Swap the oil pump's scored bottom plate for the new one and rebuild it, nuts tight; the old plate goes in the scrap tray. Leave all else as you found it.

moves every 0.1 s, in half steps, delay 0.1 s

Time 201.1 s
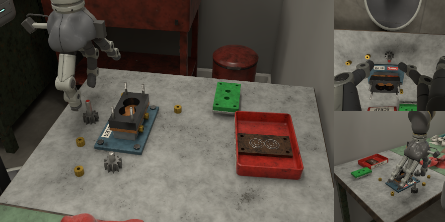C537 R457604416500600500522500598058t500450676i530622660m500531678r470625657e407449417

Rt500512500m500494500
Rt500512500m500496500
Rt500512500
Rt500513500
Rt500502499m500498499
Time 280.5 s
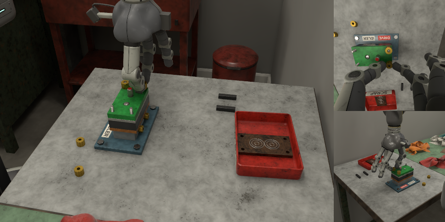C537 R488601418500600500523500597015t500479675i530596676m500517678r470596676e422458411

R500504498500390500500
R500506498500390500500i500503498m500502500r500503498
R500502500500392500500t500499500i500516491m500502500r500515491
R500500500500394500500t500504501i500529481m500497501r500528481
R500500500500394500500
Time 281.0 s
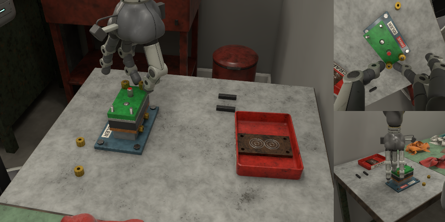C537 R488601418500600500428500569019t500477675i530600674m500520678r470600674e421461402

R500502500500416500500m500496500
R500502498500460500500t500502498i500503497m500497498r500504497
R498500500500512500500t500506497i500497502m500491496r500495504
R498500500500564500500i500492506m500490496r500493506
R500500500500596500500t500507497i500492506m500489496r500492506
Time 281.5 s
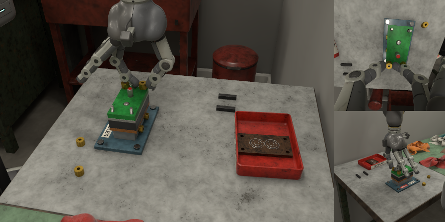C537 R488601418500600500403500523013t500480676i530622659m500516677r470623659e420463397

R500500500500604500500t500509496i500492506m500488495r500492506
R500500500500606500500t500510496i500492505m500486494r500492506
R500498500500606500500i500492505r500492505
R500498500500606498500t500510496i500492505m500485494r500492505
R500500500500608498500i500492505r500492505
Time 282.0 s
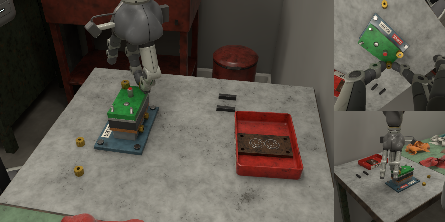C537 R488601418499600500466500594011t500481675i530610668m500515677r470610668e422460406

R500498500500600500500t500507498i500496502m500489496r500496503
R500498498500558500500t500502499i500502499m500497499r500502499
R500496498500506500500t500499500i500505497m500501500r500505497
R500494500500450500500t500498500m500502500r500504497
R500494500500410500500t500497500m500502500
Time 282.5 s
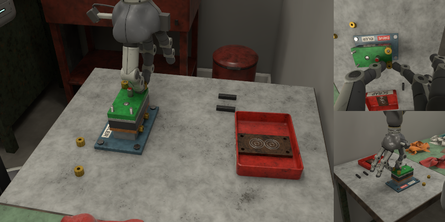C537 R488601418500600500530500595014t500480675i530606670m500517678r470606671e422458412

R498500500500394500500
R498506500500390500500
R500506500500390500500i500505497m500502500r500505497
R500502498500394500500t500502501i500516488m500498501r500516488
R500500498500394500500t500504501m500497501
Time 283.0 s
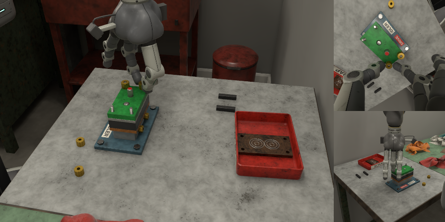C537 R488601418500600500437500578019t500477675i530609668m500519678r470609668e421460403

R500500500500398500500
R500500500500432500500t500501499i500503498m500497498
R500502498500478500500t500505497i500497503m500492496r500496503
R498502500500534500500t500507496i500493506m500487494r500493506
R500500500500580500500t500506498i500492506m500491497r500492506
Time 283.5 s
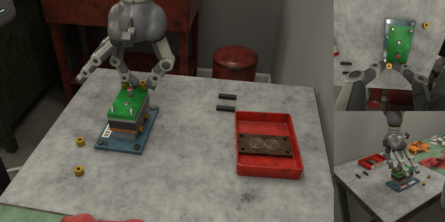C537 R488601418500600500402500518013t500479676i530623658m500516677r470623658e420463397

R500498500500602500500i500492506r500492506
R500498500498606500500t500507498i500492506m500490497r500492506
R500500500498606500500t500509497i500492505m500487495r500492505
R500500500500606500500t500510496i500492505m500485494r500492505
R500500500500608500500i500492505r500492505
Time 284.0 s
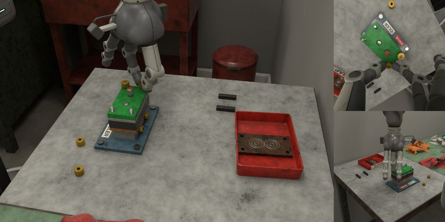C537 R488601418500600500464500593012t500480675i530609668m500515677r470609669e422459407

R500498498500610500500t500510496i500492505m500484493r500492505
R500498500500584500500t500505498i500498501m500492497r500498501
R500498500500538500500t500499500i500504497m500499500r500504497
R500496498500484500500t500498500m500501500
R498494498500432500500t500497500m500502500
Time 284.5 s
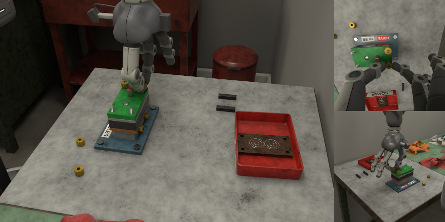C537 R488601418500600500533500594013t500480675i530604672m500516678r470603672e423458412

R498496500500400500500t500497500i500502499m500502499r500502499
R498502500500390500500t500498500e495512460
R500506500500390500500t500499500
R500504498500392500500i500507495m500503500r500508495
R500502500500394500500t500504501i500517488m500497501r500517488
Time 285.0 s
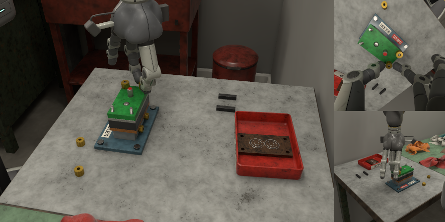C537 R488601418500600500448500585019t500477675i530608669m500519677r470608669e421460404

R500500500500394500500m500497501
R500500500500408500500
R500500498500450500500t500501499i500501499m500500499
R500502498500500500500t500505497i500498502m500493496r500498502
R500502500500554500500t500508496i500494505m500488495r500493505
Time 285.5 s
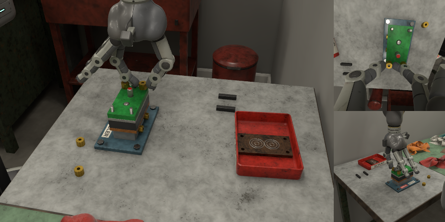C537 R488601418500600500401500517014t500479676i530623658m500517678r470624658e420463396

R500500502500592500500t500507497i500491507m500490496r500490508
R500498500500606500500t500507497i500491507m500489496
R500498500500606498500t500509497i500492506m500487495r500492506
R500498500500606498500i500492505r500492505
R500498500500606500500t500509497i500493505m500486495r500492505
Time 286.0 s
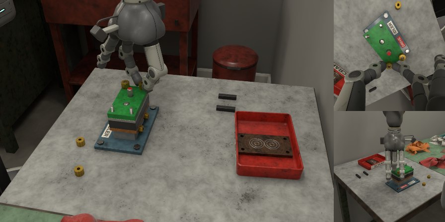C537 R488601418500600500443500582012t500481675i530613667m500516676r470613666e421460404

R500500500500608500500i500494504r500492505
R500498500500606500500t500508497i500495503m500488496
R500498500500568500500t500503499i500499500m500495498r500500499
R500498500500518500500t500499500i500504497m500501500r500505497
R500494498500460500500t500498500m500502500r500505497
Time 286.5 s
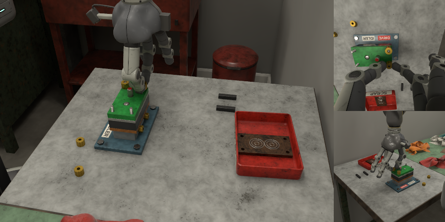C537 R488601418500600500532500595012t500481675i530604673m500516677r470603672e422458412

R498494498500414500500t500498500m500502500
R498498500500396500500
R500506500500390500500m500500499
R500506500500390500500t500499500i500505497m500501500r500505497
R500502500500394500500t500501500i500516488m500501501r500517487
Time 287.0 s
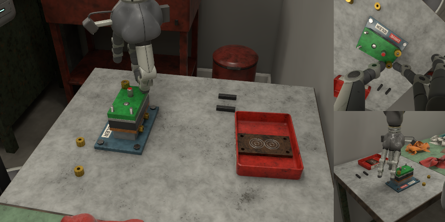C537 R488601418500600500459500591017t500478675i530608669m500518677r470608670e421460405

R500500500500394500500t500504500i500515488m500498501
R500500500500394500500t500499500m500497501
R500500500500424500500t500502499i500503497m500497499r500502498
R500500498500468500500t500506498i500499501m500493497r500494505
Rt500510496i500496504m500486493r500493506
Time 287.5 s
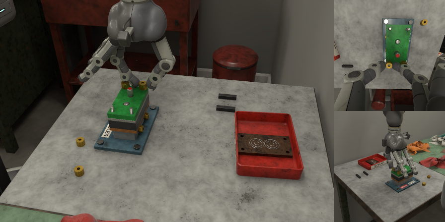C537 R488601418500600500402500520015t500479675i530621660m500517678r470624657e420463397

Rt500508497i500493506m500489495r500492506
Rt500505499i500491506m500493498r500492506
Rt500503500i500492506m500495499r500492506
Ri500493505r500492505
R498500500500528500500t500504499i500494504r500492505
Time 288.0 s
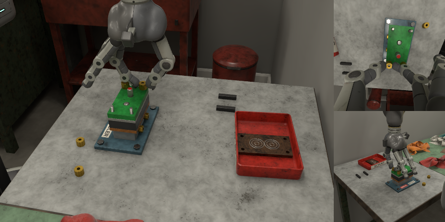C537 R488601418500600500401500517013t500480675i530611668m500516677r470612667e420463396

R500502500500572500500i500499501m500493498r500492505
R500502500500600500500t500505498i500499500r500492505
R500500500500606500500t500507498i500499500m500491497r500493503
R500500500500606500500t500508497i500498501m500488495r500496502
R500500500500606500500t500509497i500495503m500487495r500497501
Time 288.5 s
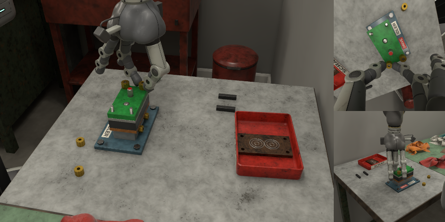C537 R488601418500600500434500575012t500481675i530606671m500516677r470600674e421461403

R500500500500606500500t500510496i500494503m500484493r500496501
R500500500500608500500i500496502
R500500500500592500500t500506498i500499500m500490497r500499500
R500498500500548500500t500501500i500503498m500498500r500503499
R500496500500496500500t500498500m500501500
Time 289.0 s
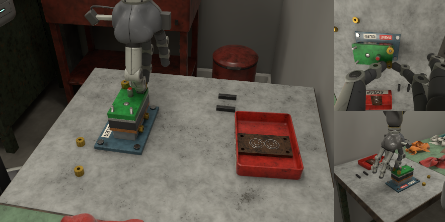C537 R488601418500600500527500596011t500481675i530601674m500516677r470595676e422458412

R498496500500440500500t500497500i500503499m500502500
R498496500500404500500t500497499m500503499
R500500498500392500500t500498500
R500506500500390500500i500502499m500502500r500503499
R500506500500392500500i500511493r500513493
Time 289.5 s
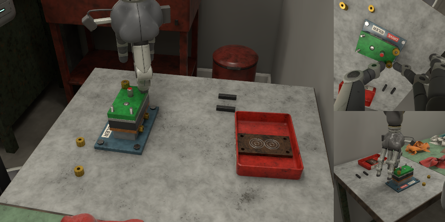C537 R488600418500600500471500596018t500478675i530605672m500519677r470598675e421459407

R500502500500394500500t500504500i500520485m500497501r500526483
R500500500500394500500
R500500500500402500500t500501500m500499500
R500500498500440500500t500502499i500502498m500497498r500503497
R498500498500488500500t500506497i500497503m500492496r500498501
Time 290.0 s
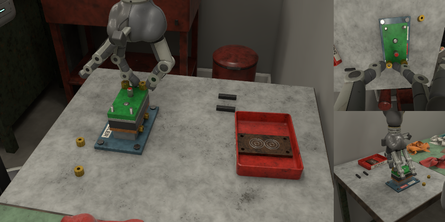C537 R488601418500600500403500525014t500479676i530624658m500517678r470622659e420463397

R498500500500544500500t500509497i500492506m500488495r500494505
R500500500500588500500t500508497i500493506m500489496r500493506
R500500500500604500500t500508497i500492506m500489496r500494504
R500500500500606500500t500509497i500492506m500487495r500495503
R500500500500606500500i500492506r500495503
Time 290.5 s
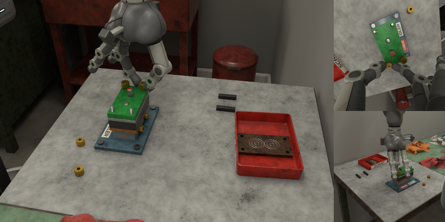C537 R488601418500600500425500566012t500481675i530616664m500516676r470613667e421461401

R500498500500606500500t500510497i500492505m500486495r500492505
R500500500500606500500r500492505
R500500500500608500500t500509497i500498501m500488496
R500498500500576500500t500504499i500502499m500494498r500501499
R500498500500528500500t500499500i500503498m500500499r500505497
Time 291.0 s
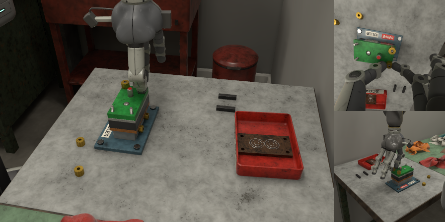C537 R488601418500600500520500598011t500481675i530605671m500516677r470603673e422458411

R498496500500472500500t500498500i500502499m500501500
R498494500500424500500t500497500m500502500
R500498500500398500500
R500504498500390500500
R500506498500390500500i500505496m500501500r500506496
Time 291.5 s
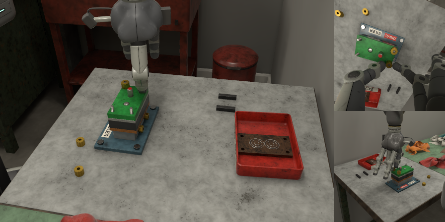C537 R488600418500600500484500599017t500478675i530609669m500518677r470607670e421459408

R500502500500392500500t500499500i500510493m500502500r500511492
R500500500500394500500t500500501i500515488m500501500r500516488
R500500500500396500500t500503499i500509493m500495499r500510492
R500502500500416500500t500505500i500506494m500497501r500507494e497514468
R500502498500458500500t500504500m500498501
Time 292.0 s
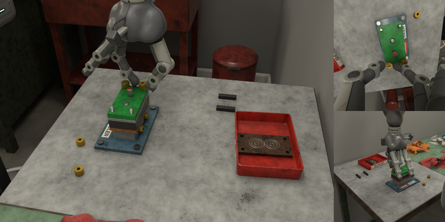C537 R488601418500600500406500535017t500478676i530622660m500518677r470622660e420462398

R500500500500510500500t500503499i500501499m500497499r500500499
R498500500500564500500t500506497i500499501m500490496r500494505
R498502500500596500500t500510496i500496504m500485494r500493506
R500500500500606500500t500509496i500493506r500492506
R500500500500606500500t500511496i500492506m500486494r500492506
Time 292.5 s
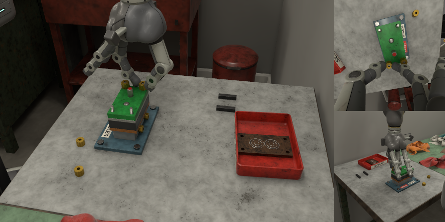C537 R488601418500600500417500556012t500480675i530619662m500515677r470619661e421462400

R500500500500606500500i500492506r500492506
R500498500500608500500i500493504r500492505
R500500500500608500500i500496503m500485494r500492505
R500500500500598500500t500507498i500500499m500489496r500496503
R500498500500558500500t500502499i500502499m500497499r500503499
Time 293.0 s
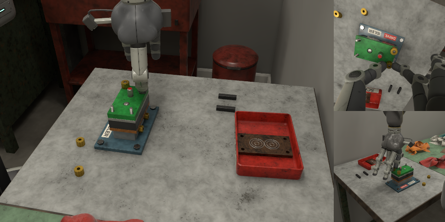C537 R488601418500600500507500600011t500481675i530607670m500516677r470607670e422459409

R500496500500508500500t500499500i500501499m500501500r500505497
R500496500500452500500t500498500m500502500
R500494500500410500500t500498500m500502500
R500500498500392500500
R498506498500390500500
